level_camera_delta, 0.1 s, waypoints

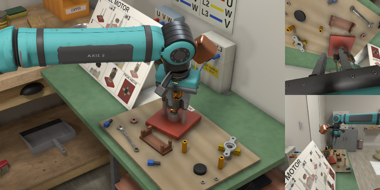R 101 691 974, 9 96 26, -94 0 33, 34. Camera 853, 0 56 83, 100 0 0

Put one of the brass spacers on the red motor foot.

R500510490512520494500
